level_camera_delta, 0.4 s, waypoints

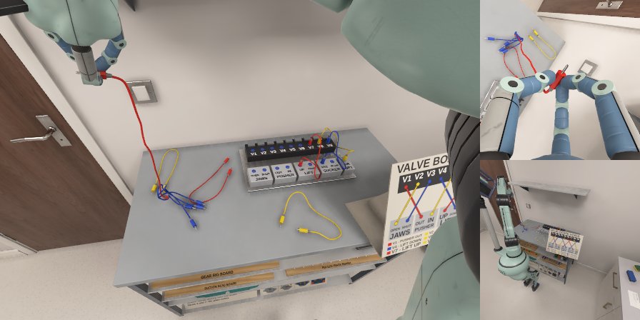R -227 141 325, -39 84 37, -22 -47 85, 6, tips 0 -15 147, 5 7 144, -6 7 144. Base. Camera 1523, 0 74 68, 100 0 0

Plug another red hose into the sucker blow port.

R498433502502500503494t500518491i486488490m513489490 B500500500
